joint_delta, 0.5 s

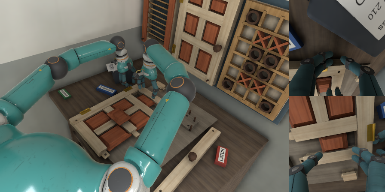R joints 136 44 -100 62 117 -87 -15, 625 -98 74, 0 0 -100, 53 85 1, 74, tips 0 -46 146, 12 46 147, -12 46 147. L joints 123 31 -78 40 -75 81 12, 692 20 39, 10 -27 -96, 91 -37 19, 18, tips 0 18 146, 12 -17 147, -12 -17 147. Torso joints 371. Base. Camera -165 -346 742, 72 24 -65, 36 -93 6

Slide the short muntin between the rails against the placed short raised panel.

R490473472385518556780476t500512500i500485500m500485500 L500500500499500500500501t500500500i500500500m500500499 B500500500
